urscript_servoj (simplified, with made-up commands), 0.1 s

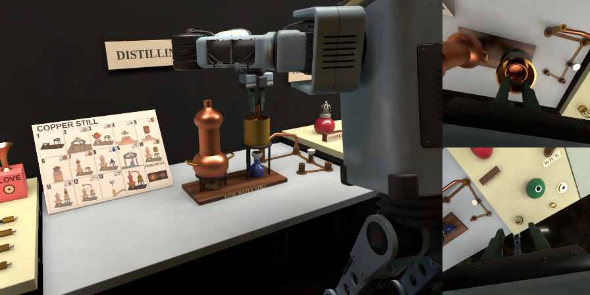R joints 105 38 -70 97 -88 110 -120, 483 -203 1127, 0 0 -100, 0 -100 0, 50. L joints 106 63 -90 117 91 -89 73, 416 303 1018, 0 -1 -100, 33 -94 1, 24. Torso joints 482. Base. Camera -722 577 1257, 94 -12 -31, -13 -99 -4
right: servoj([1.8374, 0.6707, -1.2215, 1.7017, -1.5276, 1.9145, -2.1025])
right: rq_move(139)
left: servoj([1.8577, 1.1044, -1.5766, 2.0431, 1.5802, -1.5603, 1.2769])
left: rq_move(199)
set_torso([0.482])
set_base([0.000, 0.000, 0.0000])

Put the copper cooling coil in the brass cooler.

right: servoj([1.8385, 0.6704, -1.2210, 1.7019, -1.5272, 1.9153, -2.1019])
left: servoj([1.8551, 1.1077, -1.5781, 2.0501, 1.5763, -1.5571, 1.2806])
left: rq_move(157)
set_base([0.000, 0.000, 0.0002])
